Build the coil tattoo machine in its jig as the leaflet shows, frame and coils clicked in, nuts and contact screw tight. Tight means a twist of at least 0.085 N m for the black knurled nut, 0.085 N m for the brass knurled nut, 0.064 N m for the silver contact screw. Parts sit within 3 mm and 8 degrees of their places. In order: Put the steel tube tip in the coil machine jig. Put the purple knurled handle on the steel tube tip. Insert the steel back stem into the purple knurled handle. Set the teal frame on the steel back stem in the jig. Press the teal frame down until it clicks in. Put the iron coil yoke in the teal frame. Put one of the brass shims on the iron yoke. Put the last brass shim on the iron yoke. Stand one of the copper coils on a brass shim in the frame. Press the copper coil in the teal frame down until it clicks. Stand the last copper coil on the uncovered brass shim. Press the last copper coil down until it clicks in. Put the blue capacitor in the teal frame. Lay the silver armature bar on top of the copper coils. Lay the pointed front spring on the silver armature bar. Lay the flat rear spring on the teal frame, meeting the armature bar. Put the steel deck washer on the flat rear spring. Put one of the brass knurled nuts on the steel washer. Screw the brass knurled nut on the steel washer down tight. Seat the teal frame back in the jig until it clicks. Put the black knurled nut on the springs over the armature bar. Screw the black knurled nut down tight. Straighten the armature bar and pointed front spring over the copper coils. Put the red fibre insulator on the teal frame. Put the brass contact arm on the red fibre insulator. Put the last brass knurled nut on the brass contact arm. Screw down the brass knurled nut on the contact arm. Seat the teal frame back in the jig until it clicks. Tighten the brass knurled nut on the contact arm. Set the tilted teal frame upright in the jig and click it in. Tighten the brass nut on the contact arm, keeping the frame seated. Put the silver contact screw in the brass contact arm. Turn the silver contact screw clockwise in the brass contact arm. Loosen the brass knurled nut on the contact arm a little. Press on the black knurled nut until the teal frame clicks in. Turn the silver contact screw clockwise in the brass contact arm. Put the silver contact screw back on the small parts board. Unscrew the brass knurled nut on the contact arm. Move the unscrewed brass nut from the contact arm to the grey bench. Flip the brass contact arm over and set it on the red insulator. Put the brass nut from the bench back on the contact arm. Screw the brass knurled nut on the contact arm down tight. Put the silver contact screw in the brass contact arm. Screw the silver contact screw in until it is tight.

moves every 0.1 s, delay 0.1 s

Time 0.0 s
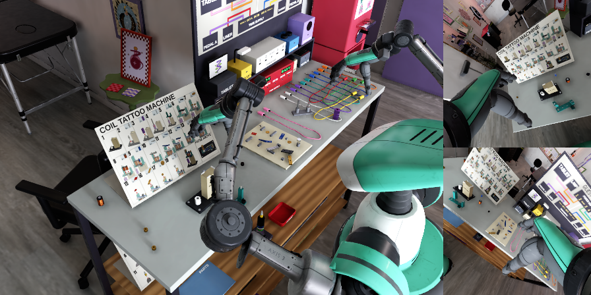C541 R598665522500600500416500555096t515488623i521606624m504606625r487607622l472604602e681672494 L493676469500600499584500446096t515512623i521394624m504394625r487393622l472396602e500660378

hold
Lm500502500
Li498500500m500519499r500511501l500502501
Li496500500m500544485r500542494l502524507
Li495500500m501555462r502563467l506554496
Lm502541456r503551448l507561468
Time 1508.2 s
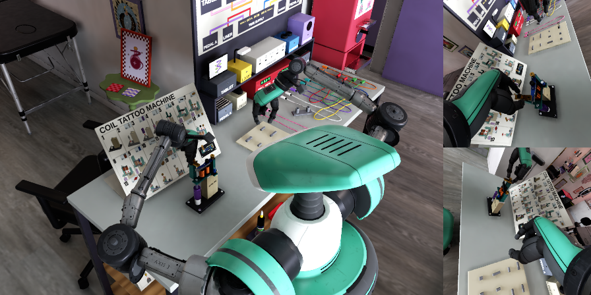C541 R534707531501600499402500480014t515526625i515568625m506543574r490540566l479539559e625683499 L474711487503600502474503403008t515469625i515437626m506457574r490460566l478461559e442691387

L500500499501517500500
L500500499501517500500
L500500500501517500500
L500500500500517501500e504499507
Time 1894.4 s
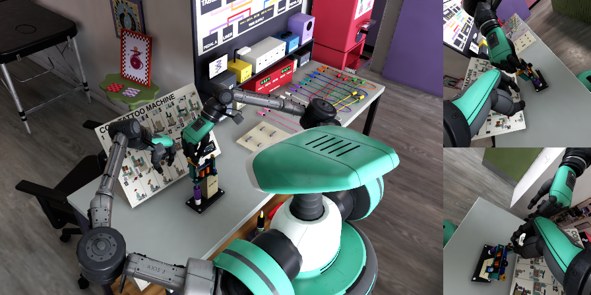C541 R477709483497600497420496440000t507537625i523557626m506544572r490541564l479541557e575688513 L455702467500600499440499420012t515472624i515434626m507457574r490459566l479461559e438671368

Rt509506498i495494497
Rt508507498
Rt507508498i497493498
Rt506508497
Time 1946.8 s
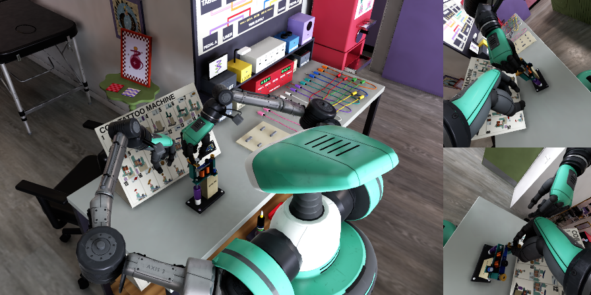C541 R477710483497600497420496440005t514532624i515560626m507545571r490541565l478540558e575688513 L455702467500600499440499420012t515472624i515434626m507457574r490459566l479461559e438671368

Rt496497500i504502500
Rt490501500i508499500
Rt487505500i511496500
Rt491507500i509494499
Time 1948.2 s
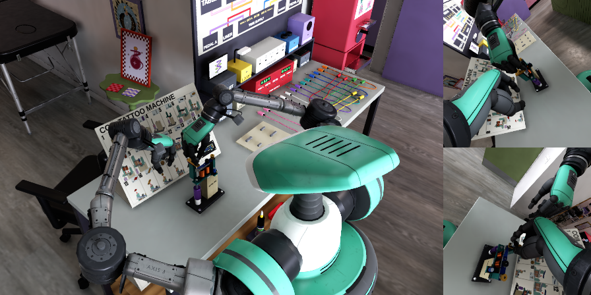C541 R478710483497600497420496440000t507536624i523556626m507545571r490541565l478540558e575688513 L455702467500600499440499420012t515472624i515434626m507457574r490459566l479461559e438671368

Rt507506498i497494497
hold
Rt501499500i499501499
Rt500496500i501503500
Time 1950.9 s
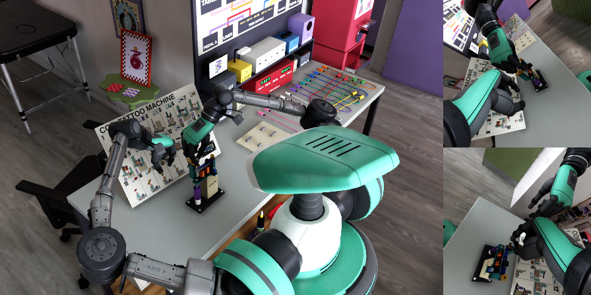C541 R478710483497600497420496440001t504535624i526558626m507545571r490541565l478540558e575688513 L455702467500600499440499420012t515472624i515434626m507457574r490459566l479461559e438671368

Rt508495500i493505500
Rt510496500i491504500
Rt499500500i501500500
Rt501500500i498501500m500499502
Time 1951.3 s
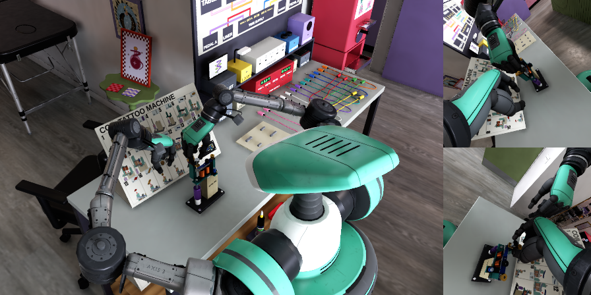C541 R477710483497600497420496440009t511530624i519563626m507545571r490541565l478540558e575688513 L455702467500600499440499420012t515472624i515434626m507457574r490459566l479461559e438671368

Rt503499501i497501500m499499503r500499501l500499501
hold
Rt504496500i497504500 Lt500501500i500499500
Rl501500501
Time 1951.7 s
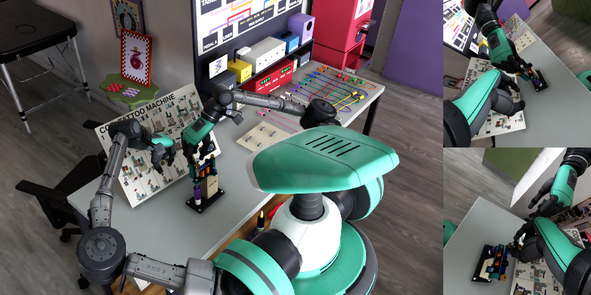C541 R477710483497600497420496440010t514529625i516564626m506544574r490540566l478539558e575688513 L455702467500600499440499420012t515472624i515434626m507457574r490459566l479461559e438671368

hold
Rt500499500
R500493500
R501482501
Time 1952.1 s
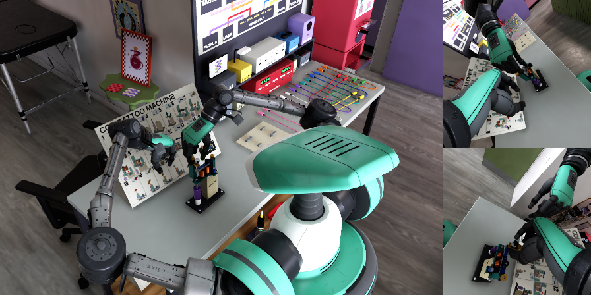C541 R478710483497600497420496440015t515526624i515567626m506544574r490540566l479539559e575688513 L455702467500600499440499420014t515473624i515433626m507457574r490459566l479461559e438671368

R503477502499503500500
R505483505497508500500
R506491507495512500500
R506496507495514500500
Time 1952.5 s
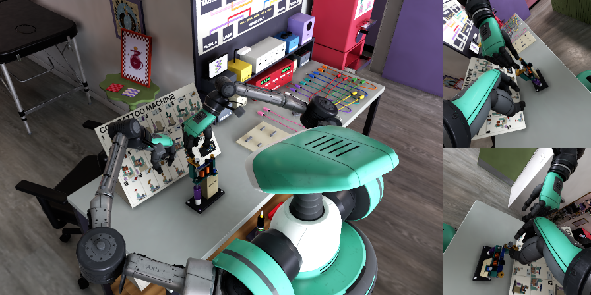C541 R479703485496600495416494446015t515526624i515567626m506544574r490540566l479539559e576686513 L455702467500600499440499420014t515473624i515433626m507457574r490459566l479461559e438671368

R506499506495515500500
R506499506494516500500
R506499507494516500500
R507499508494515500500
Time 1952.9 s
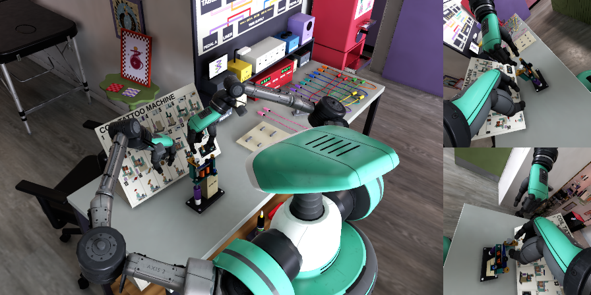C541 R481702487494599488407491465015t515526624i515567626m506544574r490540566l479539559e582687513 L455702467500600499440499420014t515473624i515433626m507457574r490459566l479461559e438671368

R507500508495515500500
R508500508495515500500
R508500507494515500500e518496498
R508500507494515500500
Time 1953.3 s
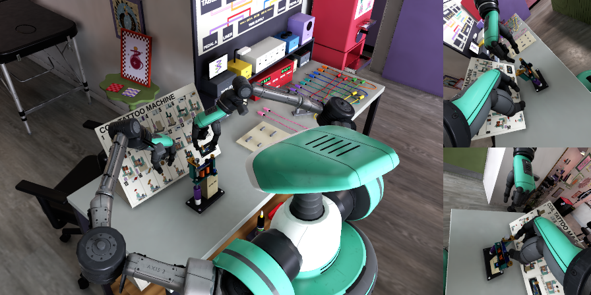C541 R484702490491598482402489486015t515526624i515567626m506544574r490540566l479539559e589687513 L455702467500600499440499420014t515473624i515433626m507457574r490459566l479461559e438671368

R507500507495516500500
R507501508495516500500
R507502508494515500500
R508504508494515500500
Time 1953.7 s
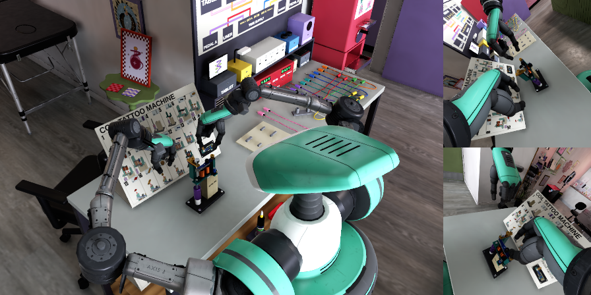C541 R486702493487596477401488509015t515526624i515567626m506544574r490540566l479539559e596686512 L455702467500600499440499420014t515473624i515433626m507457574r490459566l479461559e438671368

R508506508495515500500 L504499503
R508507507495515500500 L512499508500498500500
R508507508494515500500 L520499514501497499500
R508508508494515500500 L526499519501496499500
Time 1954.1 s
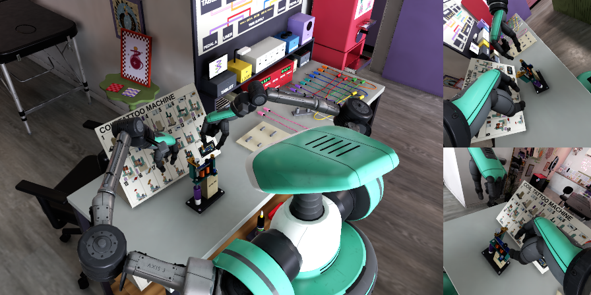C541 R489704496481594473405490530015t515526624i515567626m506544574r490540566l479539559e602686510 L458702469500600499441499419014t515473624i515433626m507457574r490459566l479461559e438671370

R508508508495515500500 L530498523502496499500
R508508508495516500500 L532497524502495499500e507491519
R508508507494516500500 L531498523502495499500e508489518
R506507505494515500500 L529499521502495499500
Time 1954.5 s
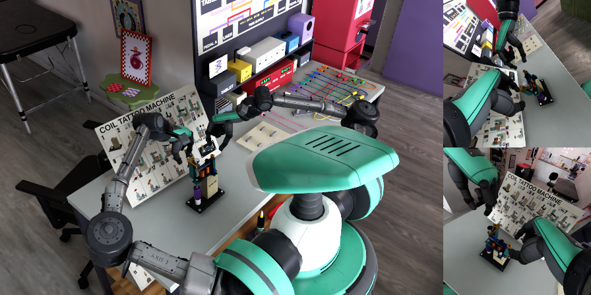C541 R492708499475592470414493551015t515526624i515567626m506544574r490540566l479539559e608687509 L470701478502600501446502416014t515473624i515433626m507457574r490459566l479461559e440669376

R504511503495513500500 L522504516
R501518501497510500500 L513509509501498500500
R498523498498507500500 L504511503
R495523495
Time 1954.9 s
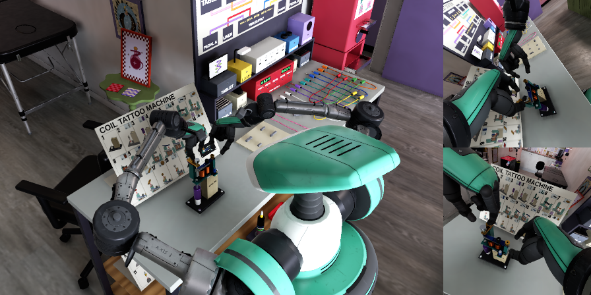C541 R493713500469590469424496565015t515526624i515567626m506544574r490540566l479539559e611687507 L477703484502600502450503414014t515473624i515433626m507457574r490459566l479461559e442667382

R495517494 L499502499
R497508497
hold
R500500500
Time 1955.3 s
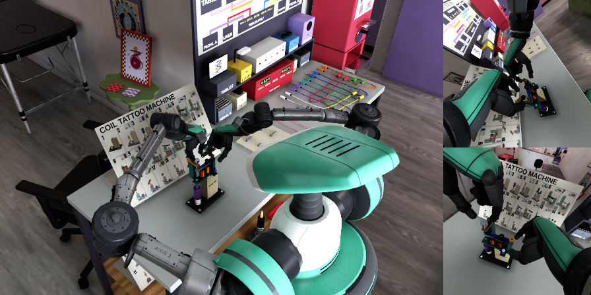C541 R492719498469590469425497566015t515526624i515567626m506544574r490540566l479539559e610689508 L477704484502600503450503413014t515473624i515433626m507457574r490459566l479461559e442667382

hold
L500500500
R499502499 L500503500500499500500
R497505497500499500500 L500506500500498500500
R496506496 L500508499500497499500
R496506497 L500508499500497499500
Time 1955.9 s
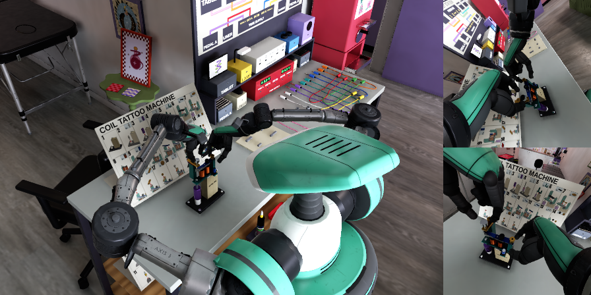C541 R491720498469590469424497565015t515526624i515567626m506544574r490540566l479539559e609690508 L477706484502600503451503413014t515473624i515433626m507457574r490459566l479461559e442668382

R498504498 L500508500500497500500
L500507500500497500500
L501504500500498500500
hold
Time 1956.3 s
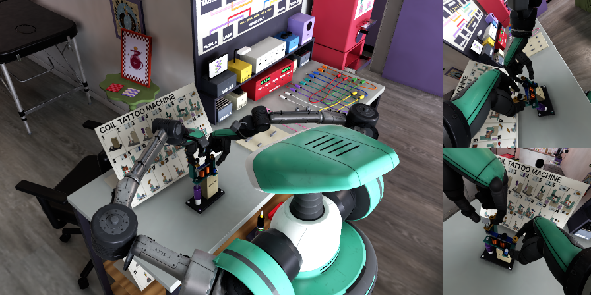C541 R490722497469590469424497565015t515526624i515567626m506544574r490540566l479539559e609690508 L477709483503600503455504411014t515473624i515433626m507457574r490459566l479461559e441669381

hold
hold
Rt500505500i500494500
hold
Rt500505500i500494500
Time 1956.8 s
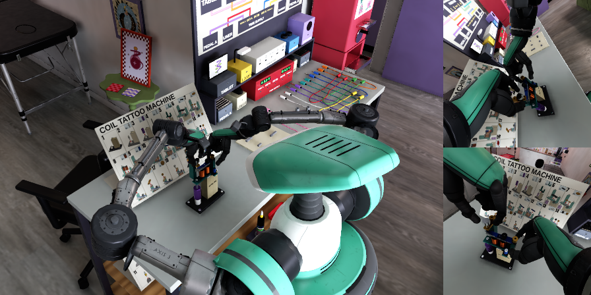C541 R490722497469590469424497565011t515528624i515565626m506544574r490540566l479539559e609690508 L477709483502600503456504411014t515473624i515433626m507457574r490459566l479461559e441669381

Rt500504500i501493500
Rt500504500i500498500
Rt500504500i500499499
Rt500501500i500497499
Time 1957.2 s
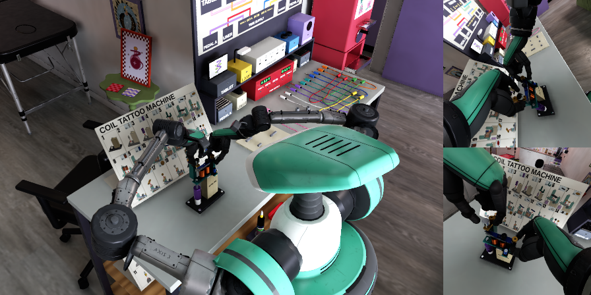C541 R490722497469590469424497565005t515533625i516561626m506544574r490540566l479539559e609690508 L477709483502600503455504411014t515473624i515433626m507457574r490459566l479461559e441669381

Rt500504499i501490498m500500499
Rt500508497i502486496m500500497r500500497l500500497
hold
Rm500500497r500500497
Ri502489497m500500497r500500497l501501498
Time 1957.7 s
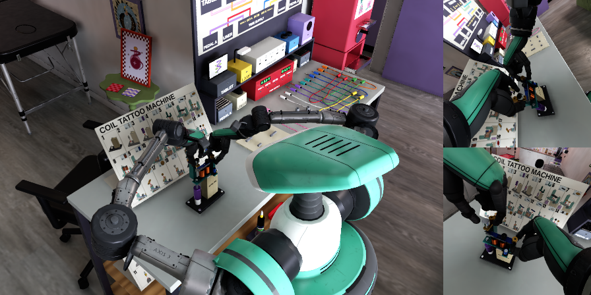C541 R490722497469590469424497565003t515533624i516559626m506544572r490540563l479540557e609690508 L477709484503600503455504411014t515473624i515433626m507457574r490459566l479461559e441669381

Rm500500497l501501498
Rm500500497r500500497l501501498
Ri502488496m500500497r500500497l500500498
hold
Rm500500497r500501498l500500498
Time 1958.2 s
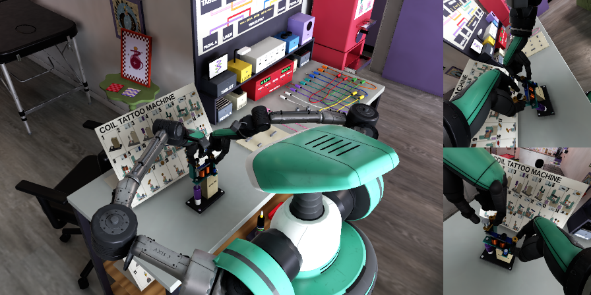C541 R490722497469590469424497565003t515533624i516560626m506544567r490540559l479540553e609690508 L477709484503600503455504411014t515473624i515433626m507457574r490459566l479461559e441669381

hold
Rm500500497r500501498l500501498
Rt501510497i502487496r499501499
Rt502515495i503481493
Rt502516495i503480493r499502499
R500499499m500501499
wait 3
R500499499500499500500
hold
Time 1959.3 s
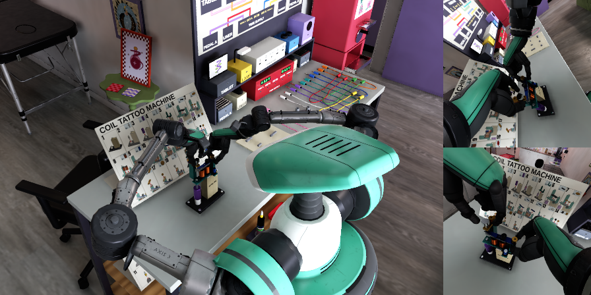C541 R490722497469590469424497565004t516534624i516559626m506545563r490543556l478541551e609690508 L477709484502600503455504411014t515473624i515433626m507457574r490459566l479461559e441669381

hold
Lt500497500i500503500
Lt500495500i500505500
Li500506500
Lt499496500i500506500
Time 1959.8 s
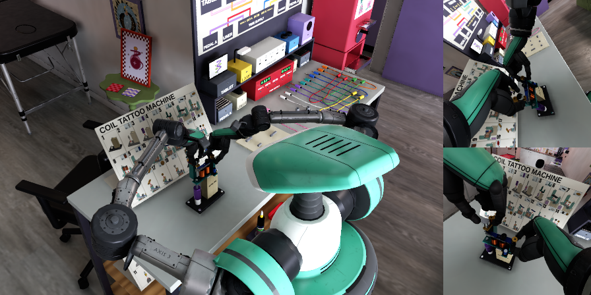C541 R490722497469590469424497565004t516533624i516559626m506545563r490543556l478541551e608690508 L477709484502600503455504411009t515470624i515436626m507457574r490459566l479461559e441669381

Lt500496500i501506500
Lt500501500i501506500
Lt500498499i500503499
Lt500493498i501507497m500500498r500500498l500500499
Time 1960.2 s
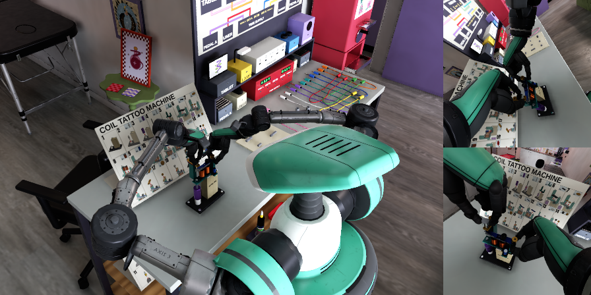C541 R490722497469590469424497565004t516533624i516559626m506545563r490543556l478541551e608690508 L477709484502600503455504411006t515469625i516441626m507457574r490459566l479461559e441668381

L500500498t500490497i501509496m500500497r500500497l500500497
Lm500500497l501500497
Lm500500497r500500497
L500499499t501492498m500500497r500500497l501499498
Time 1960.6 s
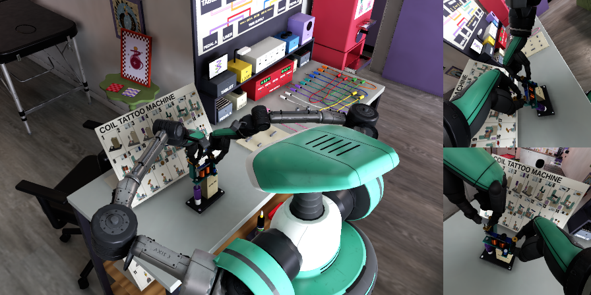C541 R490722497469590469424497565004t516533624i516559626m506545563r490543556l478541551e608690508 L477709483502600503455504411004t515467624i516441625m507457572r490459564l479461557e441669381

Lm500500497l500500498
Lm500500497r500500497l500500498
Lm500500497l500500498
hold
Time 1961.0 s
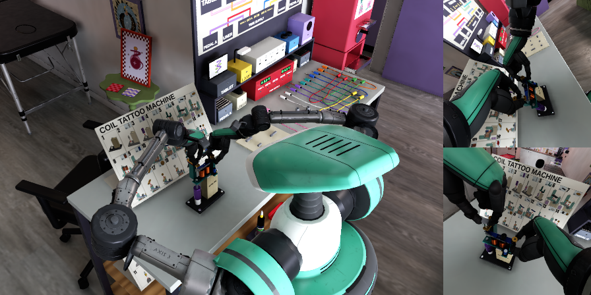C541 R490722497469590469424497565004t516533624i516559626m506545563r490543556l478541551e608690508 L477709483502600503456504411004t515467624i516441625m507456568r490459561l479461555e441669381

Lm500500497r500499497l500499498
hold
hold
Lm500499498r500499498l500499499
L501499498
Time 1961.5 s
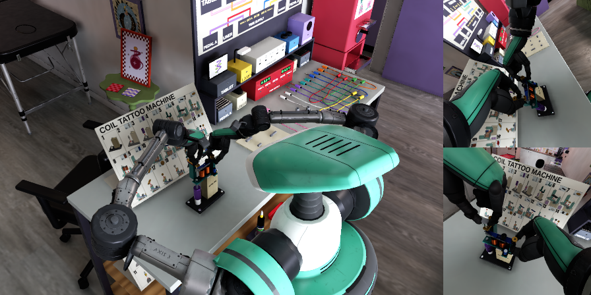C541 R490722497469590469424497565004t516533624i516559626m506545563r490543556l478541551e608690508 L477709483502600503456504411004t515467624i516441625m507456563r490458556l478459551e441669381

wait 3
Lt501487496i503516495m500500501r500499501
Lt502479492i504523490
Rt502517494 Lt502478492i504525490r499499500
Lt502478492i503525489
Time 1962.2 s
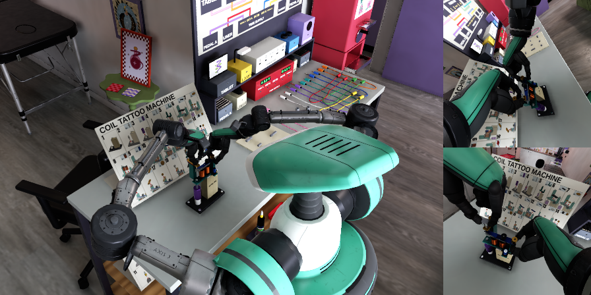C541 R490722497469590469424497565004t516533624i516559626m506545563r490543556l478541551e608690508 L478709483503600503455504411002t515466624i519442626m507455564r490457557l478459551e441668381

Lt503484495i499516493m500500499
Lt504482494i500518492r500500499
Lt505479492i503520491
Lt504477491i503522490
L497499500t504477491
hold
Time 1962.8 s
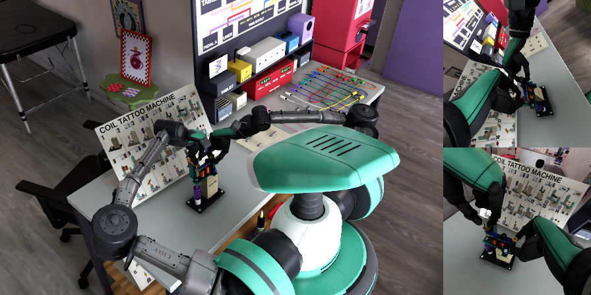C541 R490722497469590469424497565003t516534624i516559626m506545563r490543556l478541551e608690508 L478709483503600503455504411002t515466624i517443625m507455563r490457556l478459551e441668381

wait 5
L500500499500500500500
hold
hold
L499499500t505478492
Lt505480493i502521491
Lt502491497i500510496
Lt499500500i500499500
Lt499501500
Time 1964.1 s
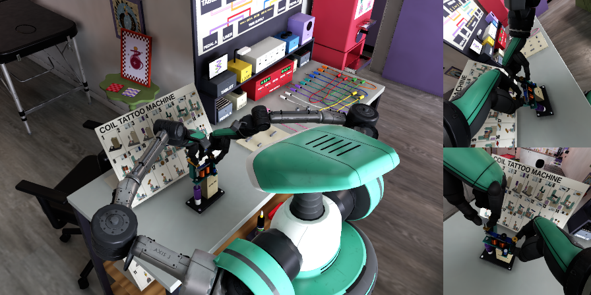C541 R490722497469590469424497565003t516534624i516559626m506545563r490543556l478541551e608690508 L478709483503600503455503411002t516466624i517443625m507455563r490457556l478459551e441669381

Lt500501500i501499500
Lt500502500i500499500
Lt500503500i500497500
Lt500506500i499492500m500501505r500502504l500500503
Lt500504500i498493499m500502507r500501503l500501503
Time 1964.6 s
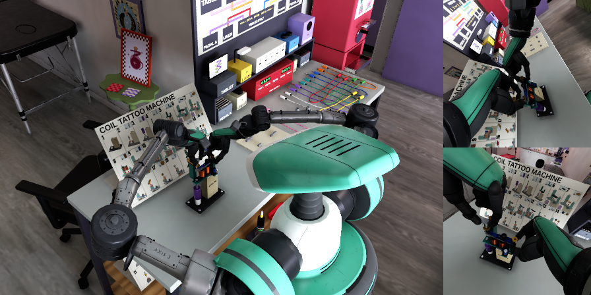C541 R490722497469590469424497565003t516534624i516559626m506545563r490543556l478541551e608690508 L478709483503600503455503411007t515469624i518439626m507455563r490457556l478459551e441669381

Li498496500m499501509r500502507l501502506
Ll501501503
Lr500500504l500500503
Lm500500502r500500502l500500502
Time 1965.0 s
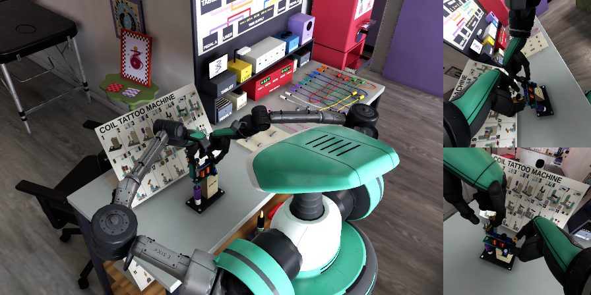C541 R490722497469590469424497565003t516534624i516559626m506545563r490543556l478541551e608690508 L478709483503600503455503411014t515473624i516433626m506457572r490460563l479460557e441669381

Lr500500502
hold
Lr500500501l501500501
Lr500500501
L497499500500499501500
L496499501
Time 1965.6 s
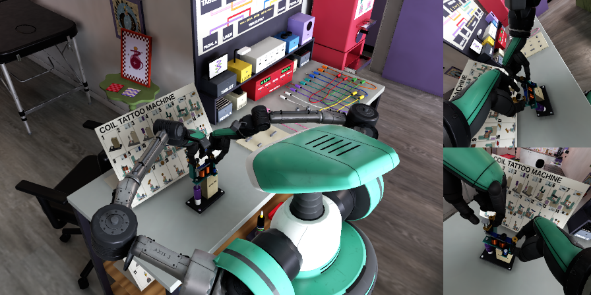C541 R490722497469590469424497565003t516534624i516559626m506545563r490543556l478541551e608690508 L478709483503600503455503411014t515473624i516433626m506457574r490459566l479460559e441669381

hold
L499499500500499500500
L500499499
hold
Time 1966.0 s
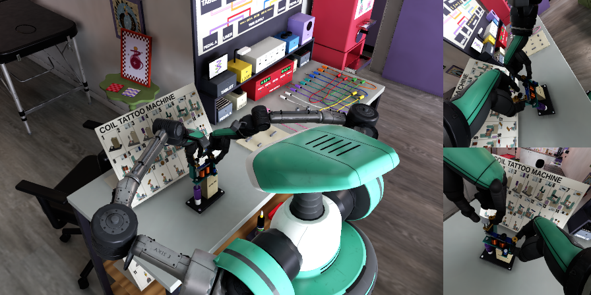C541 R490722497469590469424497565003t516534624i516559626m506545563r490543556l478541551e608690508 L476709484502600502457503410014t515473624i516433626m506457574r490459566l479460559e441668381

hold
L501500499
L502500499
hold
L501500499
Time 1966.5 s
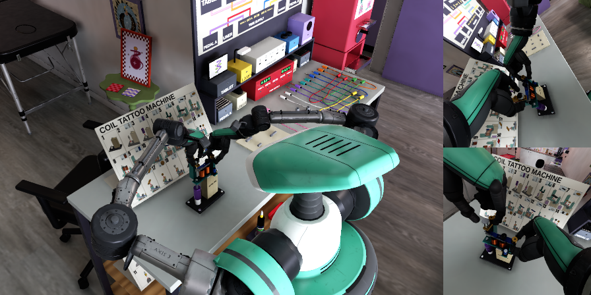C541 R490722497469590469424497565003t516534624i516559626m506545563r490543556l478541551e608690508 L477709483502600502457503410014t515473624i516433626m506457574r490459566l479460559e441668381

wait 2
Li499502499
Lt500496500i500506499
Li500505500
Lt500496500
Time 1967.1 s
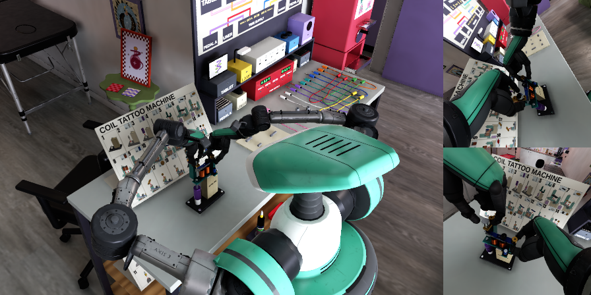C541 R490722497469590469424497565003t516534624i516559626m506545563r490543556l478541551e608690508 L477709483502600502457503410009t515471624i515437625m506457574r490459566l479460559e441668381

Lt500496500i500504500
Li501505500
Lt500496500i501505500
Lt500499499i500502499
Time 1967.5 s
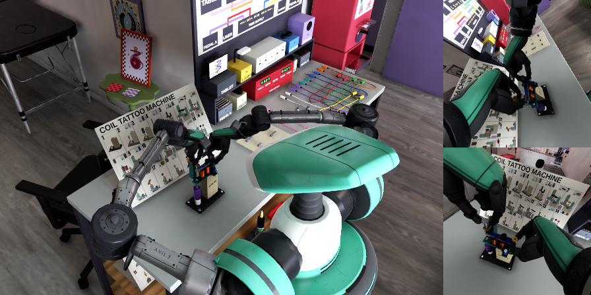C541 R490722497469590469424497565003t516534624i516559626m506545563r490543556l478541551e608690508 L477709483502600503457503410004t515468625i516440626m506457574r490459566l479460559e441668381

Lt500495498i500506497m500500499r500500498l500500499
Lt501492498i501509497m500500497r500500497l500500497
hold
Rt503516494 Li501508498m500500497r500500497l501500498
Lt500493498m500500497r500500497l501499498
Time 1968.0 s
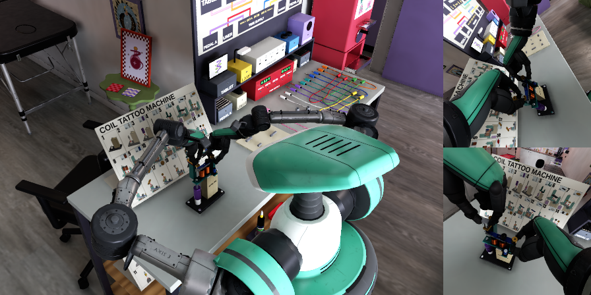C541 R490722497469590469424497565003t516534624i516559626m506545563r490543556l478541551e608690508 L477709483502600502457503410003t515467624i516441625m506457571r490460563l479460556e441668381

Lm500500497l501499498
Lm500500497r500500497l500500498
Lm500500497l500500498
hold
Lm500500497r500499497l500499498
hold
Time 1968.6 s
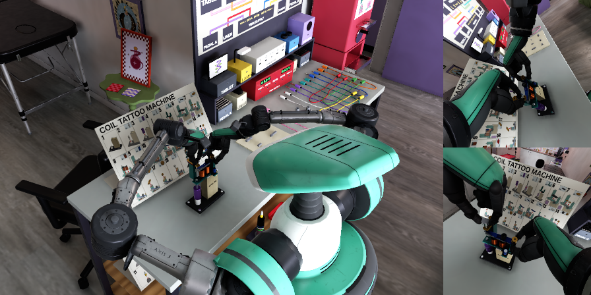C541 R490722497469590469424497565004t516533624i516559626m506545563r490543556l478541551e608690508 L477709483502600502457503410004t515467624i516441625m507456566r490459558l479459553e441668381

hold
Lt501491497i502509496m500499498r500499499l500499499
L501499499t501487496i502514495r500498499
Lt501486496
Lt501486495i502515495
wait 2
L501499499501507500500
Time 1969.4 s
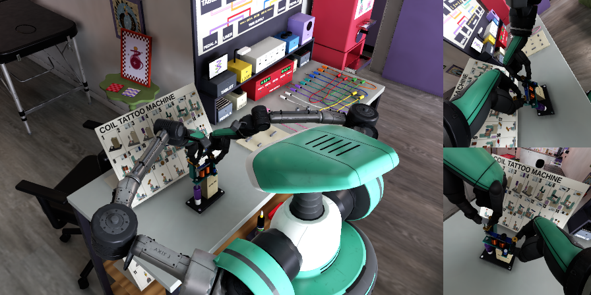C541 R490722497469590469424497565004t516533624i516559626m506545563r490543556l478541551e608690508 L477709483502600502457503410003t515466624i516441625m507455563r490457556l478458551e441668381

L500499499501512500500
L500499499500510500500
hold
hold
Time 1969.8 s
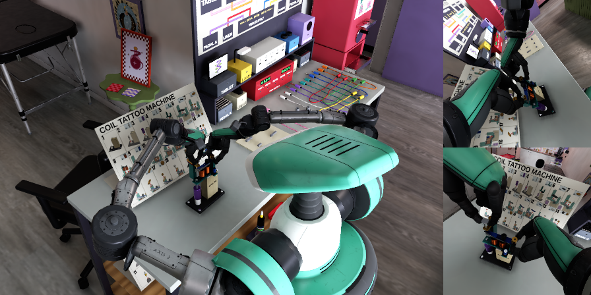C541 R490722498469590469424497565004t516533624i517558626m506545563r490543556l478541551e609690508 L477709483502600503447503415003t516466624i516441625m507455563r490457556l478458551e441671382

Lt500491498i502510497
Lt500493498i502509497
L501499499500503500500t501486495i503515494m500500501
L501499499500509500500t500487496i502514495
L501499499500511500500m500499500
hold
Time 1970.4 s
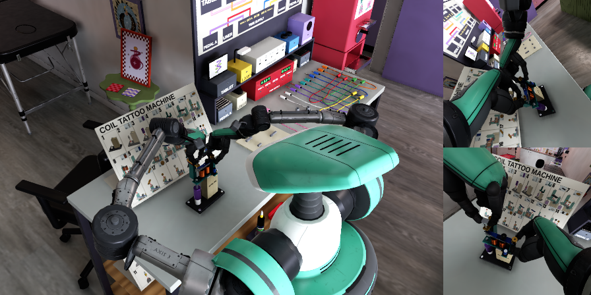C541 R490722497469590469424497565004t516533624i517559626m506545563r490543556l478541551e608690508 L477709483502600502443503418004t516467624i516441625m507455563r490457556l478458551e441672383

Lt501486496
Lt501485495i503515494
hold
L500499499500501500500t501484495i503516494
L500499499500506500500t501483494i502516494
L500499499500511500500i502517494
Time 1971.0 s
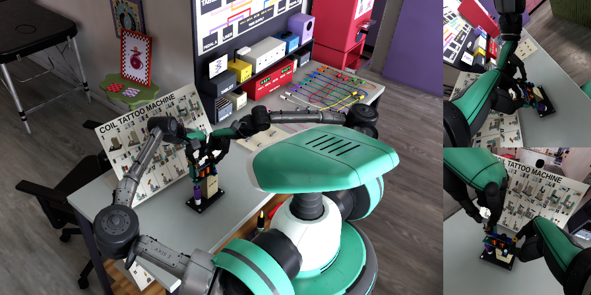C541 R490722497469590469424497565004t516533624i516559626m506545563r490543556l478541551e608690508 L477709483502600502438503422004t515467624i517441625m507455563r490457556l478458551e442673384

L500500499500509500500t502482494i503518493
hold
Lt501481493i503519492
Li502520492
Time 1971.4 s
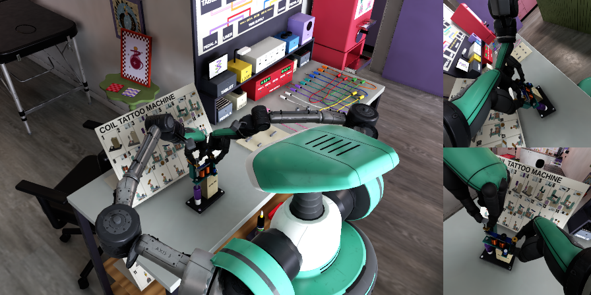C541 R490722497469590469424497565004t516533624i516559626m506545563r490543556l478541551e608690508 L477709483502600502430503429003t516466624i518441625m507454563r490457556l478458551e442675386

Li502520491
L500499499500504500500t501480492i502521491e501499501
L500499499500509500500t502478491i501523489e503499507
L500499500500511500500t502476490i503524489
